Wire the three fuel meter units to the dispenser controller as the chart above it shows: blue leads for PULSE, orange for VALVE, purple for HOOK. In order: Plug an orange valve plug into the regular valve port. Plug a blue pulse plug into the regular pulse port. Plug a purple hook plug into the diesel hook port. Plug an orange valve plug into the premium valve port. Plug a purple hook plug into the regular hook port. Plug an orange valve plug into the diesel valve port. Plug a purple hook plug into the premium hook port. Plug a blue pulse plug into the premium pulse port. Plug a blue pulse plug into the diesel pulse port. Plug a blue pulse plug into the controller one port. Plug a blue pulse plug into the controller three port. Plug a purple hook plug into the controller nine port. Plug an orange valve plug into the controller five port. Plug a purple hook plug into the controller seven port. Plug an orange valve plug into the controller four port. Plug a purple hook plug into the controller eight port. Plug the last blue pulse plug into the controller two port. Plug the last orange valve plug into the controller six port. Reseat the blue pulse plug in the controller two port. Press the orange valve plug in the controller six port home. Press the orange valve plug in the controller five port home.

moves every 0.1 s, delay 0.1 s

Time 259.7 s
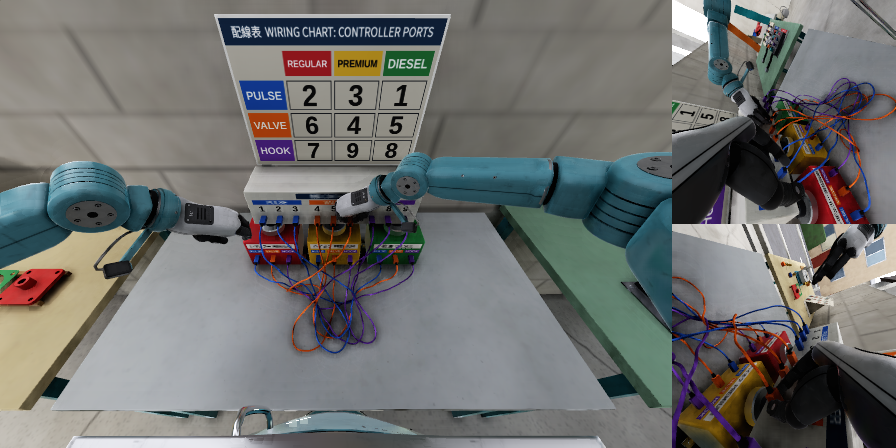C546 R508605358500590543400500500002t515534624i516558625m506543572e590542301 L444590329492590542402500481016t516475625i515432625m507456574e369551262 E500546

Rm500500497
R500501500t502517494m500500497
Rm500500497
hold
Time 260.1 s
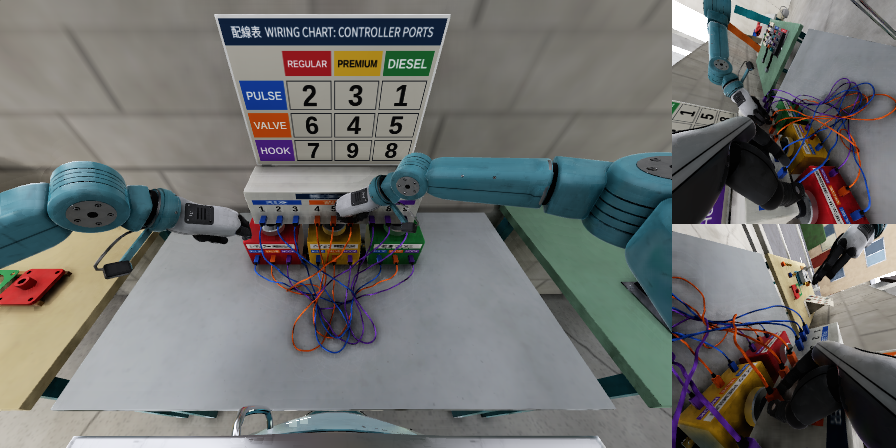C546 R508605358500590543400500500002t515534624i516558625m506544568e590542302 L444590329492590542402500481016t516475625i515432625m507456574e369551262 E500546

Rm500500497
hold
Rm500500497
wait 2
R500500499i503483493m500501498
R500499498
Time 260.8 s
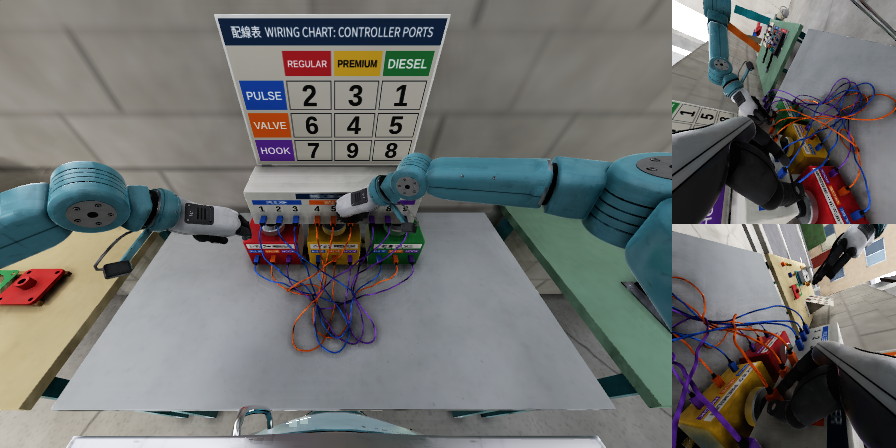C546 R508605357500590543400500500002t515534624i516558625m506544564e590542301 L444590329492590542402500481016t516475625i515432625m507456574e369551262 E500546

hold
R500499497
hold
hold
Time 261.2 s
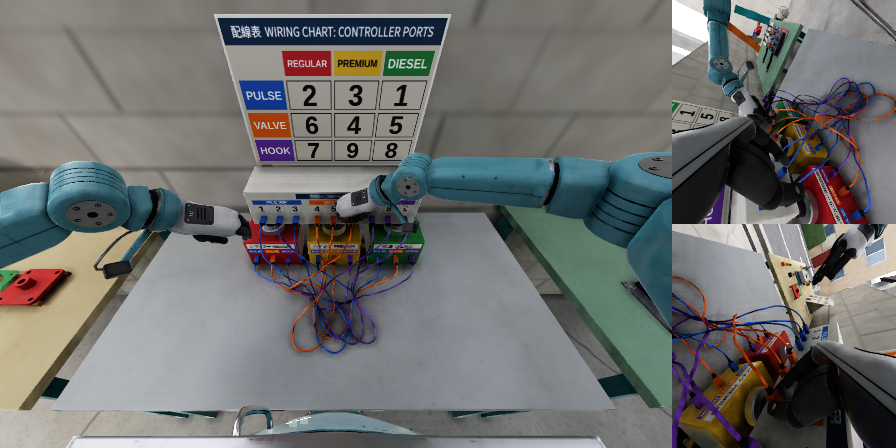C546 R508605357500590543400500500003t515534624i517558625m506545563e590542301 L444590329492590542402500481016t516475625i515432625m507456574e369551262 E500546

R500499497
R499498497
R499497497
Rt504517494
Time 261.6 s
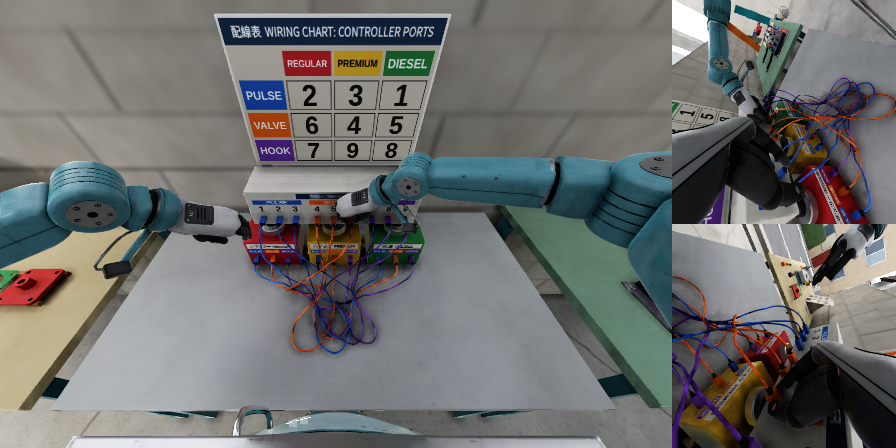C546 R508605357501590543400500500003t514534624i517558625m506545563e590542301 L444590329492590542402500481016t516475625i515432625m507456574e369551262 E500546

hold
hold
R499498499
R499498501
R499499503
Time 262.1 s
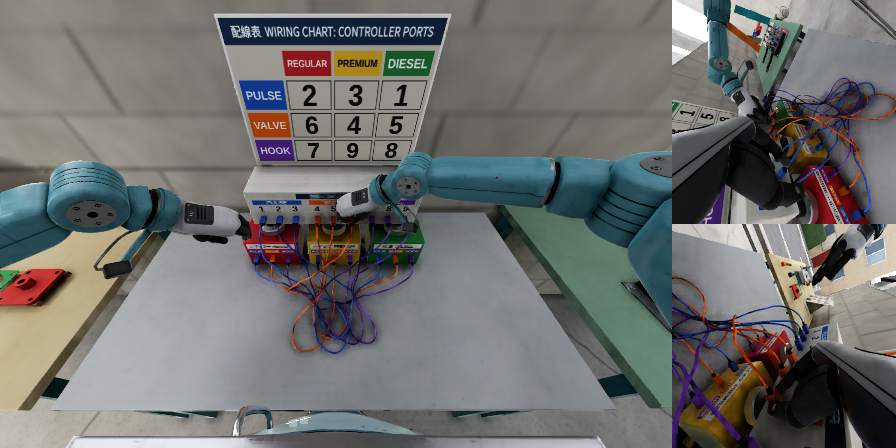C546 R508605357500590543400500500003t515534624i517558625m506545563e590542301 L444590329492590542402500481016t516475625i515432625m507456574e369551262 E500546

R499499504 L500500499
R500499504
Rt502513496i501487495
R500500502t500504499i500496499
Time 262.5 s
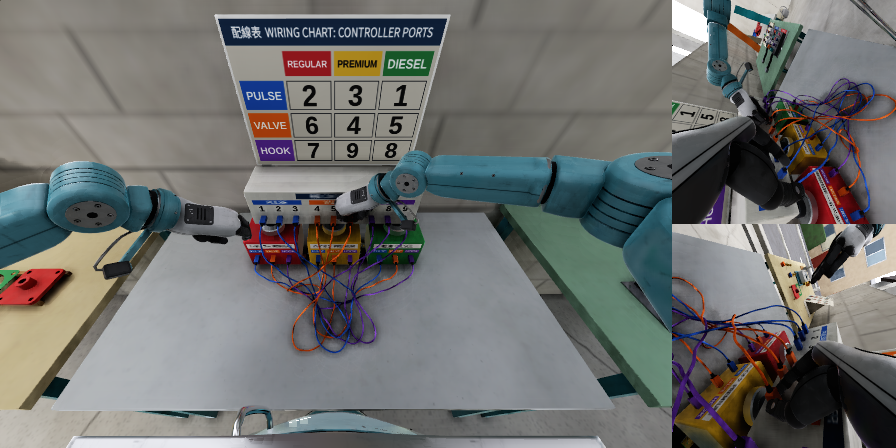C546 R508605358500591542400500500003t517534624i517558625m506545563e589542302 L444590329492590542402500481016t516475625i515432625m507456574e369551262 E500546

R500500500t499499500i500501500
R501500499t499499500
R501500499t499498500i500502500
R500500499t499498500i500502500
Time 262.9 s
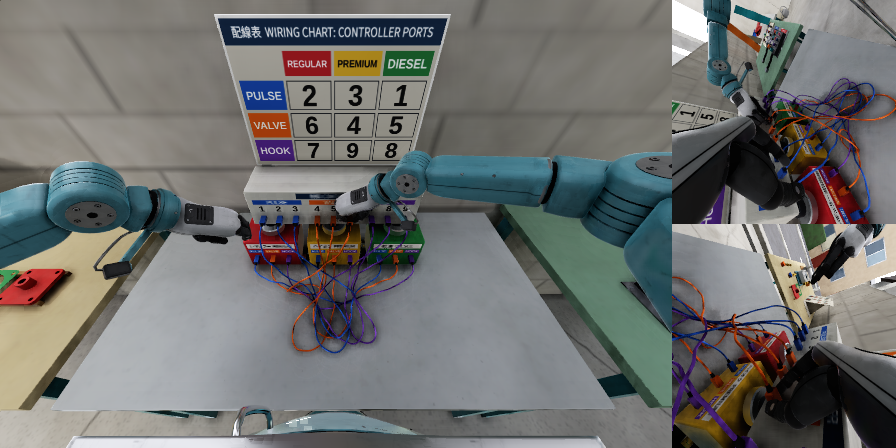C546 R508605358500590543400500500006t517532624i517560626m506545563e590542301 L444590329492590542402500481016t516475625i515432625m507456574e369551262 E500546

R500499499t500494500i500506500m500500502
Rt499495500i499507500
Ri499505500m500498507
Rt499499500m500498508
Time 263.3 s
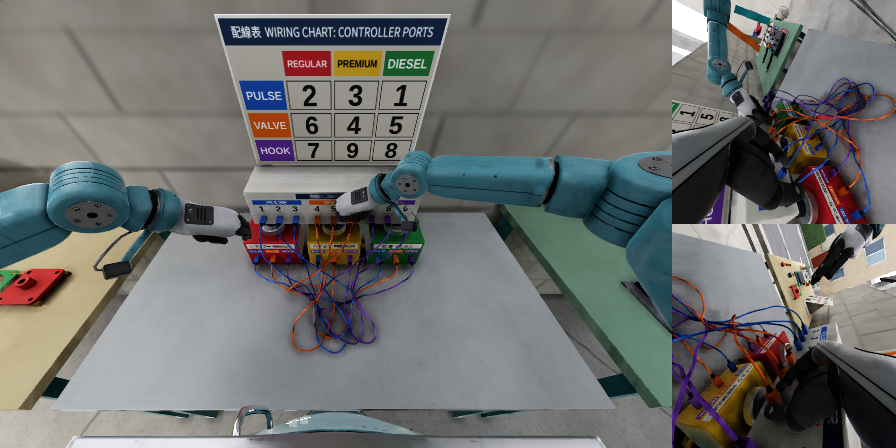C546 R508604358500590543400500500013t516527624i516566626m506545564e590542301 L444590329492590542402500481016t516475625i515432625m507456574e369551262 E500546

Rm500499508
Rm500500502
R500498500i499500499m500500502
R500494500m500501502
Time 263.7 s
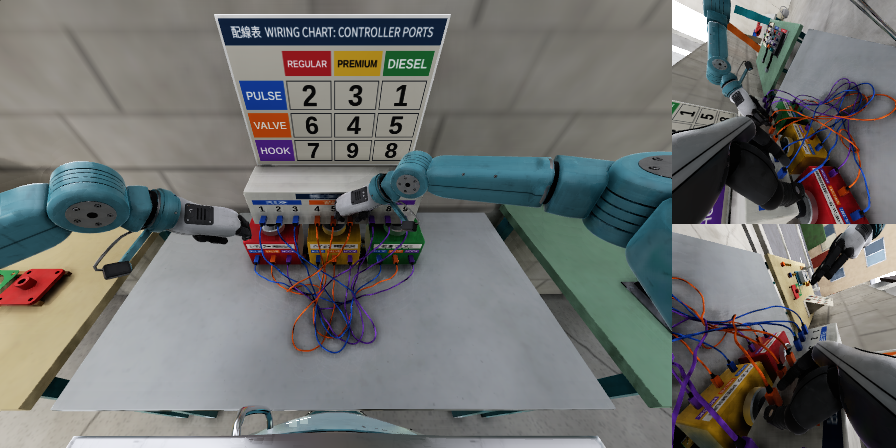C546 R508604358500590543400500500014t516526624i516567626m506543572e590542301 L444590329492590542402500481016t516475625i515432625m507456574e369551262 E500546

R498490500i499500500m500500502
R496488500m500501502
R491488500
R486491500
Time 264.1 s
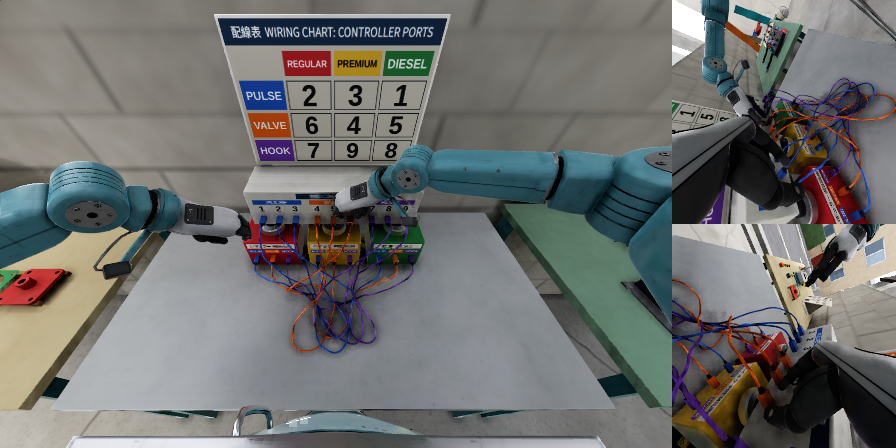C546 R506600358500590543400500500014t516526624i515568626m507543574e589540302 L444590329491590542402500481016t516475625i515432625m507456574e369551262 E500546

R482496500
R480501500e484497506
R483507500e484500506
R488511500e490504503
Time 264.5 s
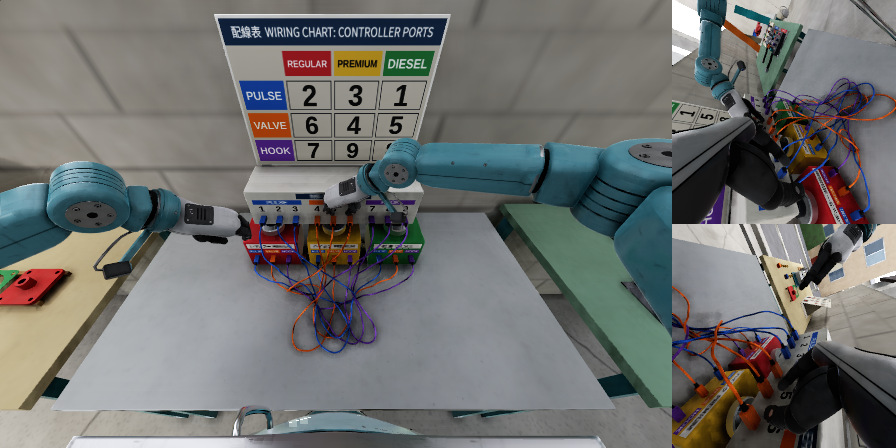C546 R499599358500590543400500500014t516526624i515567626m507544575e582539304 L444590329491590542402500480016t516475625i515432625m507456574e369551262 E500546

R494514500e494507502
R498512500
R500509500
hold
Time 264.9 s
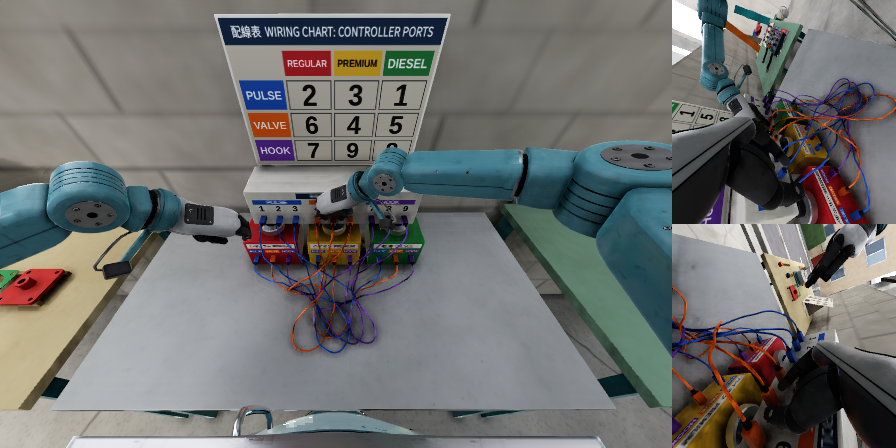C546 R497604358500590543400500500014t516526624i515567626m507544575e581541305 L444589329492590542402500481016t516475625i515432625m507456574e369551262 E500546

hold
hold
R500500500t499504500i500494500
R500501500
Rt500504500i501494500
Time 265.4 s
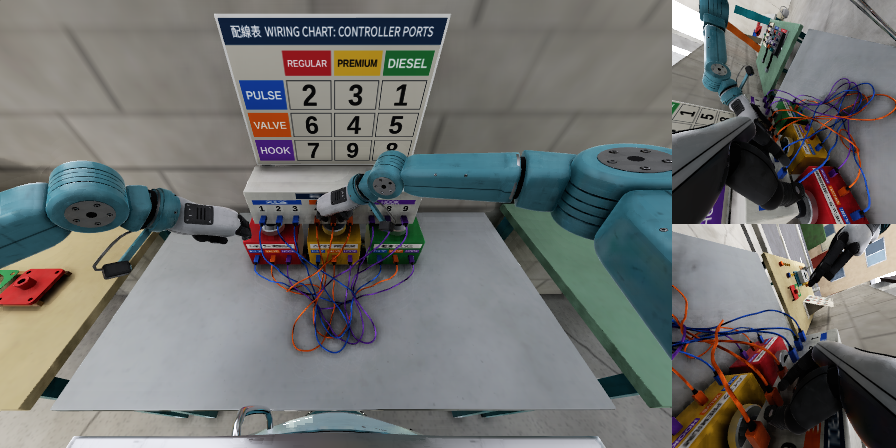C546 R497605358500590543400500500010t515529624i515563626m507544575e581542305 L444589329492590542402500481016t516475625i515432625m507456574e369551262 E500546

R500501500t500504500i501494500
Rt500504500i501494500
Rt500504500i500494500
R500500499t500502499i500495498
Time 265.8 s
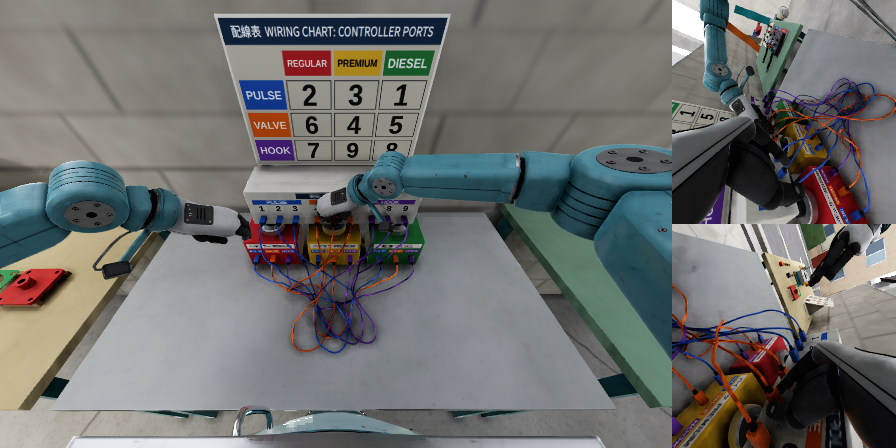C546 R497605358500590543400500500005t515532625i516559626m507544575e581542305 L444589329492590542402500481016t516475625i515432625m507456574e369551262 E500546

R500500498t501509497i502489496m500500498
R500500498t502516495i503483493m500500497
R500499497t502518494i503482493
Rt502519494i503482493m500500497
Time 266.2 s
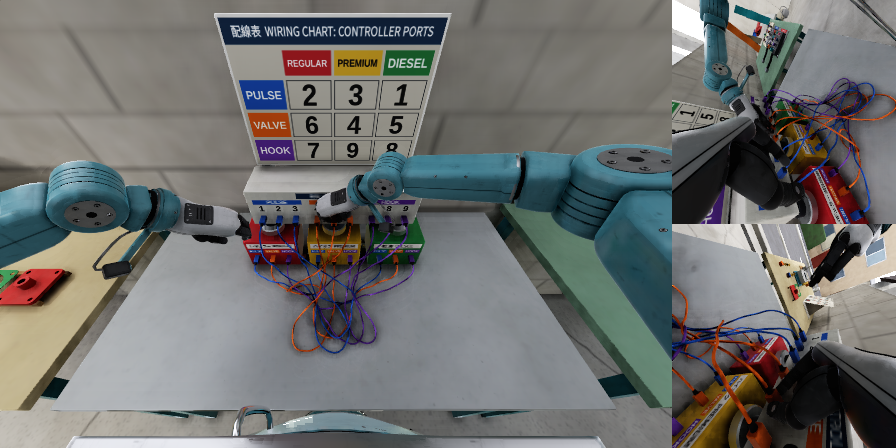C546 R497605357500590543400500500003t515532624i516557626m507544573e581542305 L444590329492590542402500481016t516475625i515432625m507456574e369551262 E500546

Rt503518494m500500497
Rm500500497
Rm500500497
hold
R499500499m500500497
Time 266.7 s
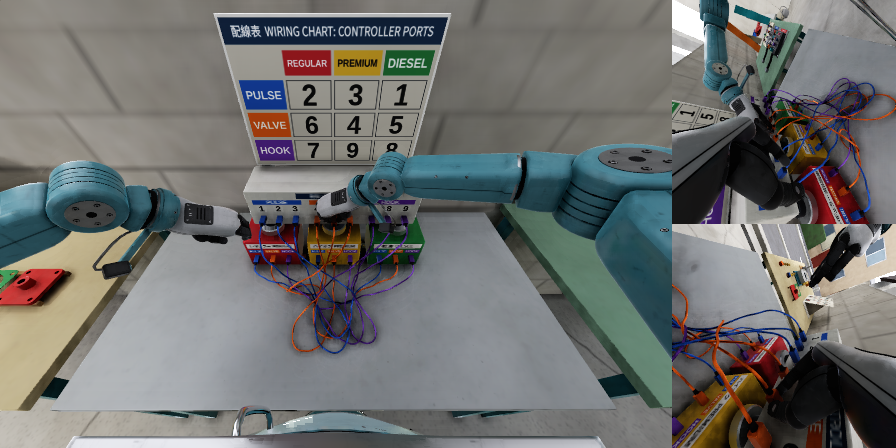C546 R497605357500590543400500501003t514533624i516557626m507544568e581542305 L444590329492590542402500481016t516475625i515432625m507456574e369551262 E500546

R499500501
R499499503m500500497
R500499504
R500500505m500500497
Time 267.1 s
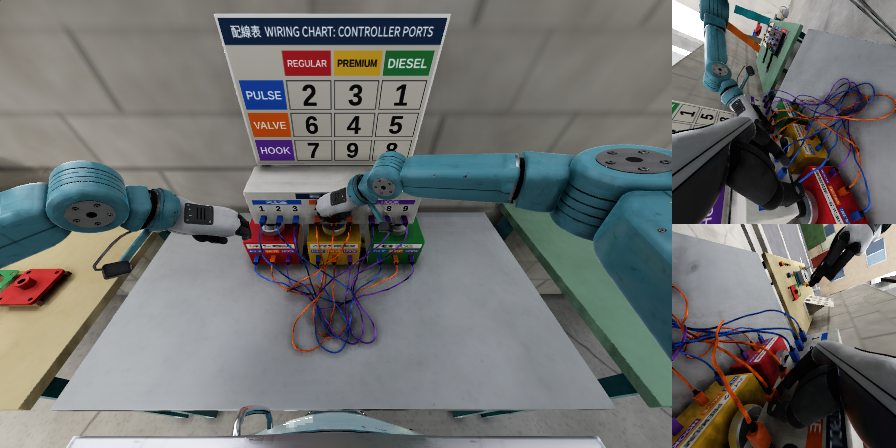C546 R496605358500591542400500500003t516533624i516557626m507544565e580542305 L444589329491590542402500481016t516475625i515432625m507456574e369551262 E500546

hold
hold
R501500504
hold
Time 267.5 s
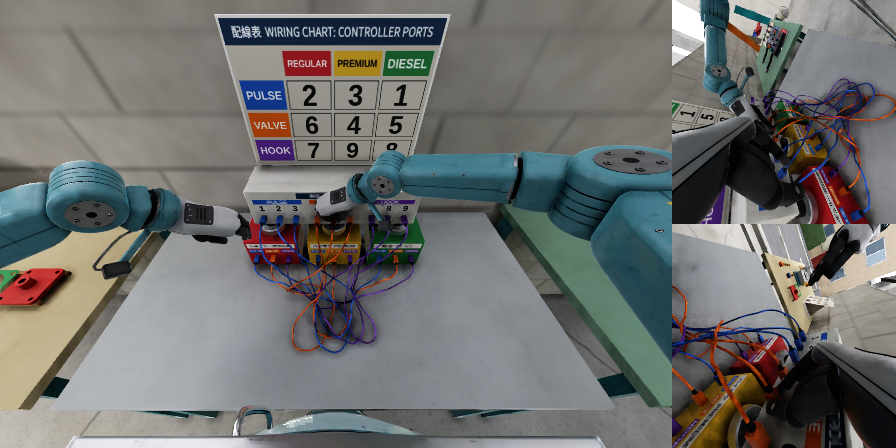C546 R496605358500591542400500500003t516533624i516557626m507544563e580542305 L444589329492590542402500481016t516475625i515432625m507456574e369551262 E500546

hold
R501500502t500509497i502491497
R501500501t499500500i500499500
R501500500t500499500i500501500
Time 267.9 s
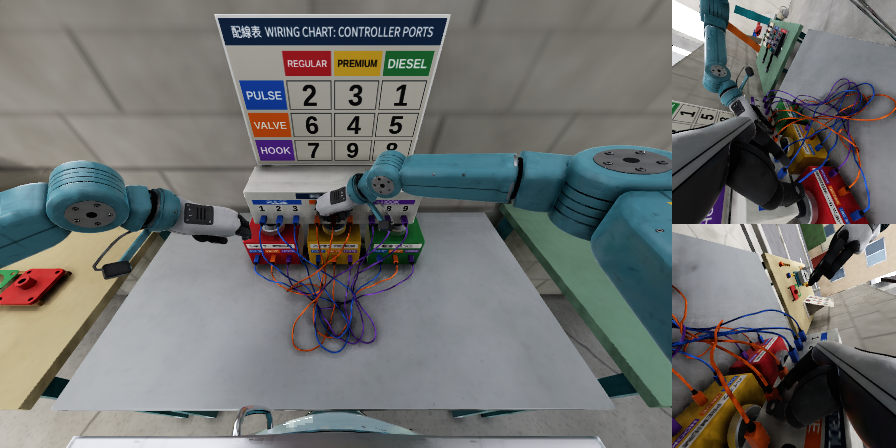C546 R496605358500591542400500500003t516533624i516557626m507544563e580542305 L444589329492590542402500481016t516475625i515432625m507456574e369551262 E500546

Rt500498500i499501500
R501500500t500498500i499502500
R500498499t500497500i499502500
R500488495t500494500i500509499m500500503
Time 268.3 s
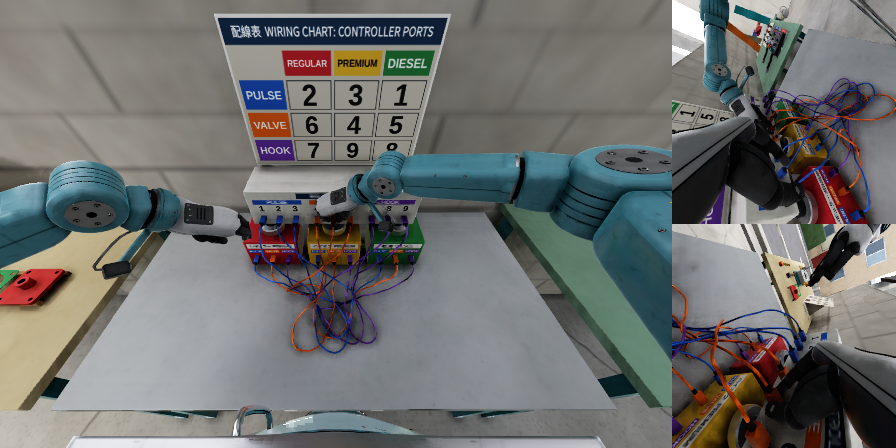C546 R497605358500590543400500500007t516530624i515560626m507544563e581542305 L444589329492590542402500481016t516475625i515432625m507456574e369551262 E500546

R501477491t499500500i500504499m500500504
R509470485500501500500t499497500i500506499
R519471480500503500500t499499500m499499506e525476489
R532481478499505500500m499500504
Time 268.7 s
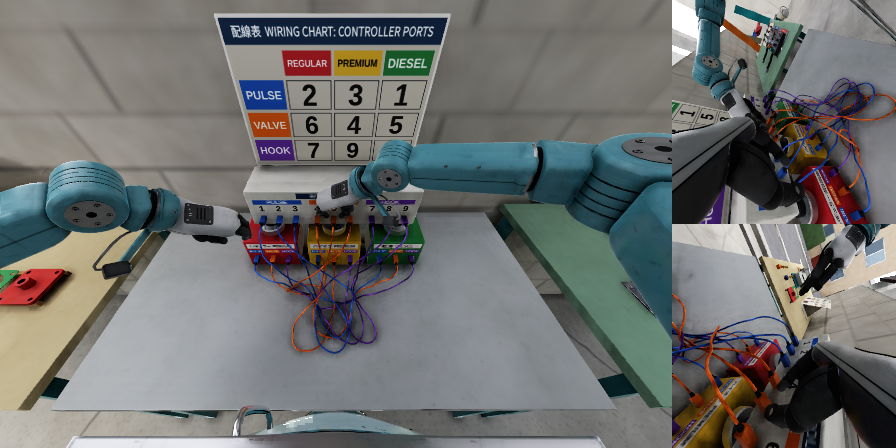C546 R499595353501590543400500502013t515527624i515566625m507544567e588534302 L445590329492590542402500481016t516475625i515432625m507456574e369551262 E500546

R541492477499505500500t500499500m500501504
R546497477499505500500t500499500m500500502
R546497477500505500500m500500502
R546498477500505500500m500500502
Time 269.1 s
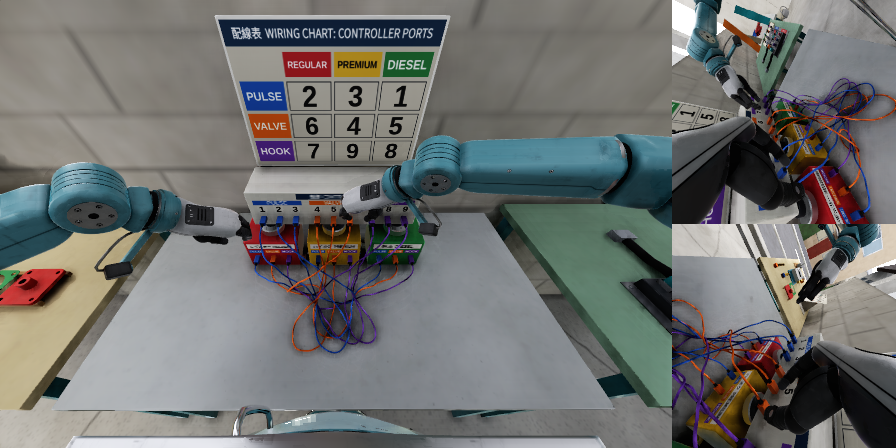C546 R516591343504590543400500509015t515526624i515568625m506544571e605533292 L444590329492590542402500481016t516475625i515432625m507456574e369551262 E500546

R546498477499504500500m500500502
R546498478499504499500m500500502e536499461
R545498478500505499500e532500459
R539498481500504500500e526501462
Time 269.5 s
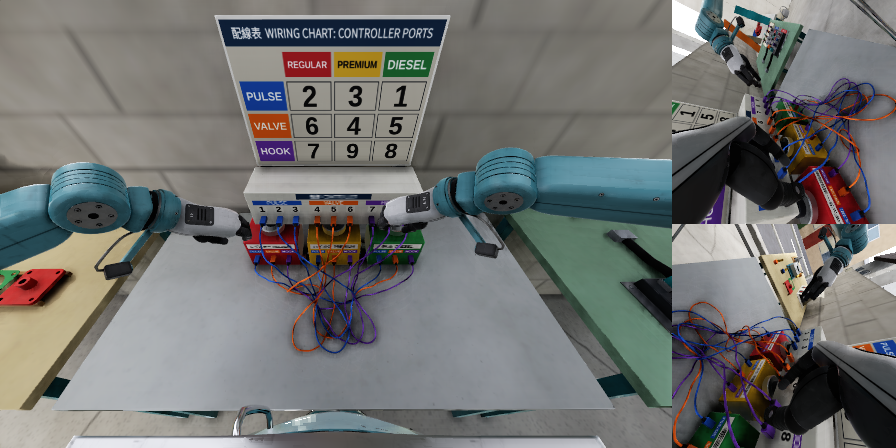C546 R536590334506590543401500516015t515526624i515568625m506544574e620534275 L444590329492590542402500481016t516475625i515432625m507456574e369551262 E500546

R531499485499503500500e519503468
R517499492
hold
hold
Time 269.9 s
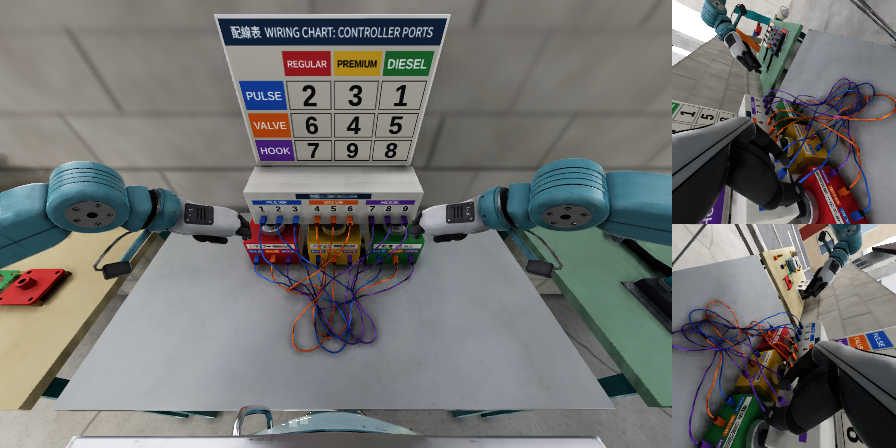C546 R547589328508590542402499519015t515526624i515568625m506543574e626534266 L444590329492590542402500481016t516475625i515432625m507456574e369551262 E500546

hold
hold
hold
hold
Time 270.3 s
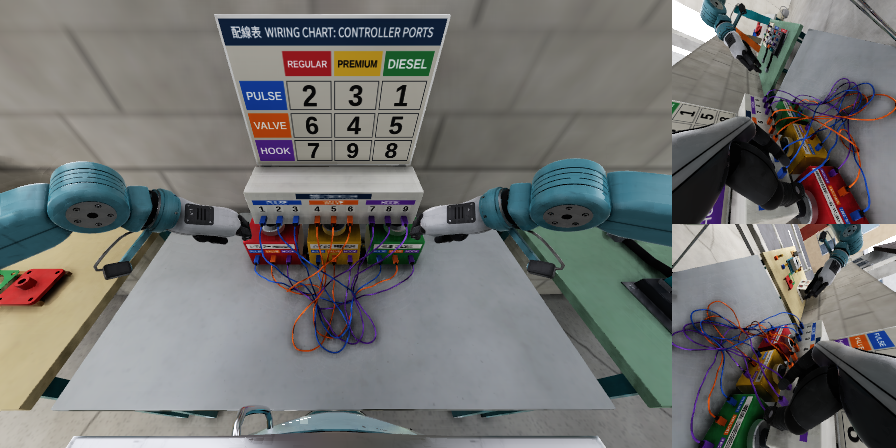C546 R547589328508591542402500519015t515526624i515568625m506544574e626534266 L444590329491590542402500480016t516475625i515432625m507456574e369551262 E500546

hold
hold
hold
hold
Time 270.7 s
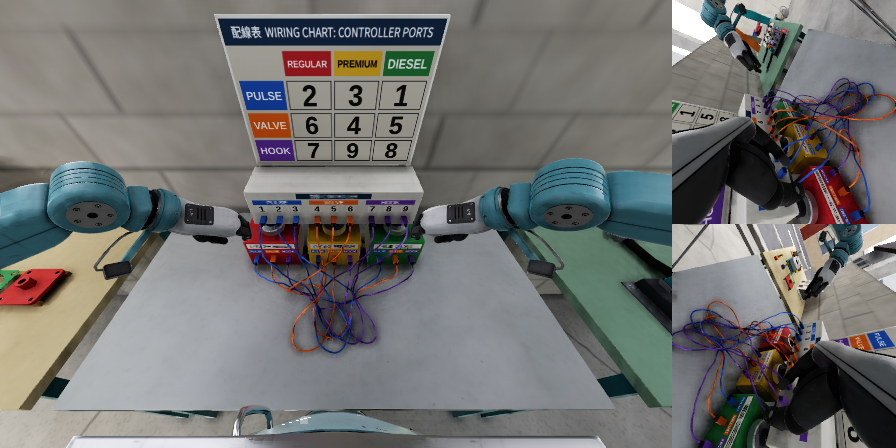C546 R547589328508591542402500519015t515526624i515568625m506544574e626534266 L444590329492590542402500481016t516475625i515432625m507456574e369551262 E500546

hold
hold
hold
hold
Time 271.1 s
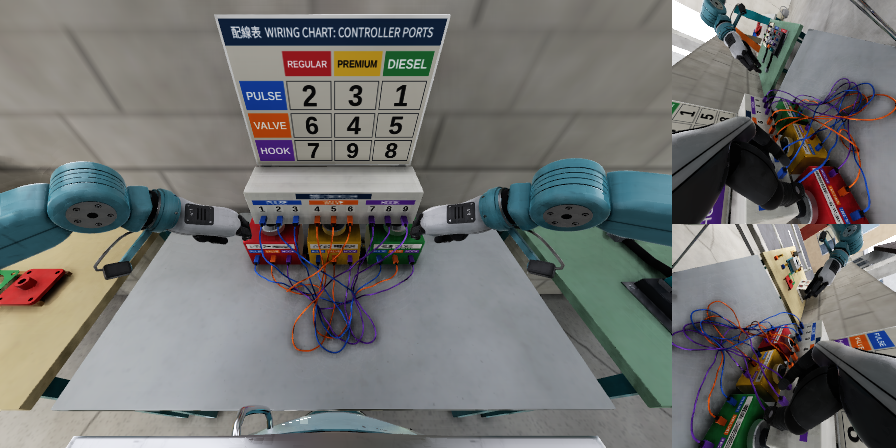C546 R547589328508591542402500519015t515526624i515568625m506544574e626534266 L444590329492590542402500481016t516475625i515432625m507456574e369551262 E500546

done
